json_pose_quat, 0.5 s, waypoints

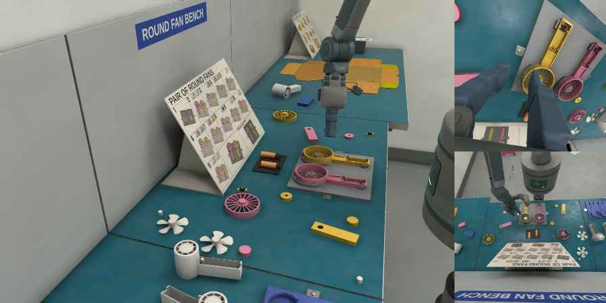R 460 -132 77, -7 23 -97, -23 94 24, 37. Base. Camera 203 977 594, 43 -77 -46, -88 -48 -3
{"arm": {"position": [0.460, -0.132, 0.077], "rotation": [0.022, 0.119, -0.985, -0.119], "gripper": 0.037}, "base": [0.000, 0.000, 0.000]}

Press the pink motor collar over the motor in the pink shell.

{"arm": {"position": [0.428, -0.269, 0.050], "rotation": [0.005, 0.131, -0.989, -0.067]}}
